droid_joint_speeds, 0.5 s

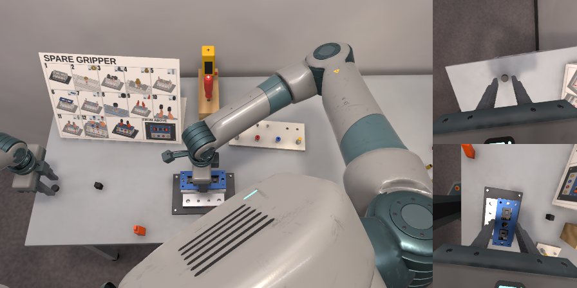R joints 71 22 -108 117 62 -77 28, 424 -47 91, 0 0 -100, 96 -29 0, 57. L joints 78 52 -119 89 81 -52 -65, 570 408 36, 0 0 -100, 96 -29 0, 39. Torso joints 929. Base. Camera 72 36 1053, 42 -15 -90, -31 -95 1

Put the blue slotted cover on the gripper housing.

[-0.02, 0.00, -0.01, -0.02, -0.02, 0.01, -0.01, 0.63, 0.00, 0.00, 0.00, 0.00, 0.00, 0.00, 0.00, 0.69, 0.000, 0.000, 0.000, 0.000]
